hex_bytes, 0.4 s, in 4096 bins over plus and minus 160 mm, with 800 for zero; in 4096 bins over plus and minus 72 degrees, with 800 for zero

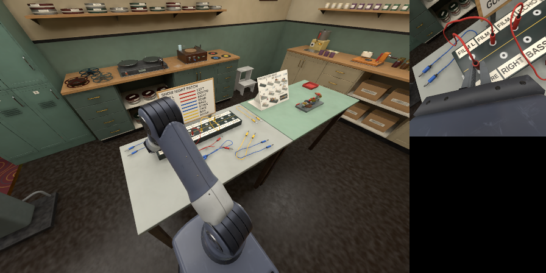R -285 661 599, -14 71 69, 98 0 19, 12. Base. Head -31 45. Camera 762, 0 71 71, 100 0 0

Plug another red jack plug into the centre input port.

79F800858800800800FFF800800800800800
